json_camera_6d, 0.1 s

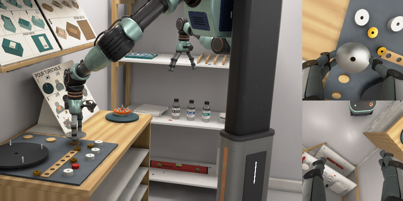R 171 -178 2206, -3 97 25, -86 10 -50, 126, tips 0 -75 146, 12 74 147, -12 74 147. L -305 133 1640, -4 97 25, 8 25 -97, 74, tips 0 47 145, 12 -44 147, -12 -44 146. Base. Camera 595, 3 -97 -25
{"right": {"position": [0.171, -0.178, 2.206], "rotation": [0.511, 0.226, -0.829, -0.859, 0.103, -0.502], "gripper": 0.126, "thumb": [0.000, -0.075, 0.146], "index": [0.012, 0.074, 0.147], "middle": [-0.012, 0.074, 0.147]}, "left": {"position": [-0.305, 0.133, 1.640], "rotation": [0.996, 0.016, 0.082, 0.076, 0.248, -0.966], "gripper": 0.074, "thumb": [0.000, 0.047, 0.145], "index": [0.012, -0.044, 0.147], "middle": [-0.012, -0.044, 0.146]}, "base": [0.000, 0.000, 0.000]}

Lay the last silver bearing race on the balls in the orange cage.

{"right": {"position": [0.172, -0.178, 2.206], "rotation": [0.511, 0.227, -0.829, -0.859, 0.103, -0.502], "gripper": 0.126, "thumb": [0.000, -0.075, 0.146], "index": [0.012, 0.074, 0.147], "middle": [-0.012, 0.074, 0.147]}, "left": {"position": [-0.290, 0.113, 1.673], "rotation": [0.999, 0.034, 0.000, -0.008, 0.248, -0.969], "gripper": 0.060, "thumb": [0.000, 0.019, 0.140], "index": [0.012, -0.021, 0.144], "middle": [-0.012, -0.023, 0.144]}, "base": [0.000, 0.000, 0.000]}
